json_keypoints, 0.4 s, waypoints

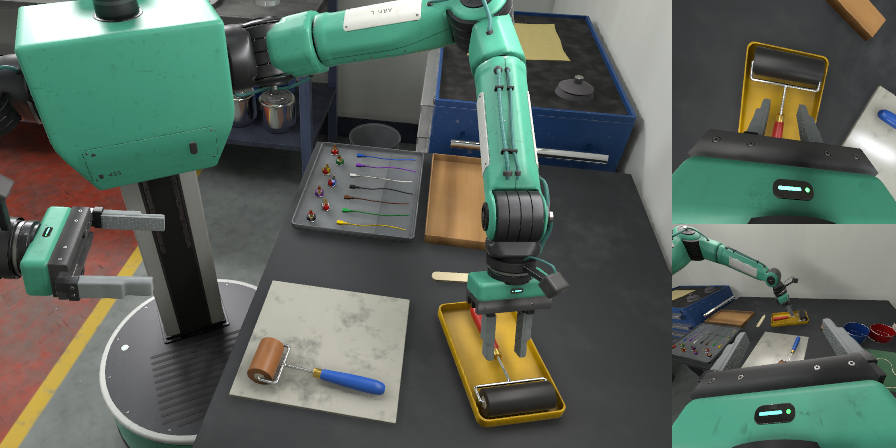R 544 -39 283, 25 95 -16, 97 -24 8, 110. L 694 414 55, 36 -12 -93, -25 -97 2, 40. Camera 1061 -14 723, -71 29 -64, 38 92 0
{"right": {"points": [513.5, -153.4, 302.5, 480.7, -23.2, 278.3, 606.5, -54.6, 288.1]}, "left": {"points": [650.3, 427.5, 165.7, 686.0, 384.7, 55.4, 701.1, 442.6, 54.0]}}

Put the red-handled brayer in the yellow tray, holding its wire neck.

{"right": {"points": [513.4, -153.3, 302.5, 480.7, -23.0, 278.2, 606.5, -54.5, 288.2]}, "left": {"points": [617.7, 421.0, 240.9, 653.8, 379.0, 130.3, 668.4, 437.0, 129.2]}}
